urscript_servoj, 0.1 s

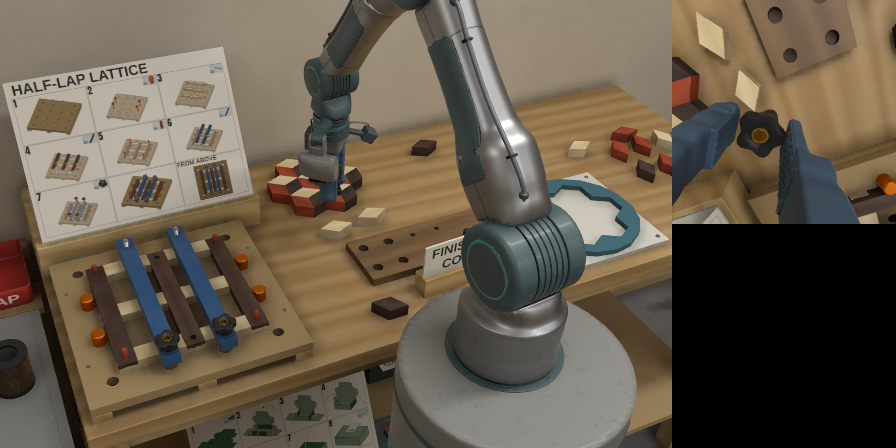R joints -6 35 109 0 36 -45, 546 52 147, 0 0 -100, -78 62 0, 39. Torso joints 298. Base. Camera -655 604 1077, 72 -34 -60, -41 -91 2
servoj([-0.1023, 0.6034, 1.9070, -0.0074, 0.6316, -0.7937])
rq_move(143)
set_torso([0.298])
set_base([0.000, 0.000, 0.0000])

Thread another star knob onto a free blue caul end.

servoj([-0.1983, 0.6350, 1.8423, 0.0008, 0.6594, -1.0534])
rq_move(170)
set_base([0.000, 0.000, 0.0002])
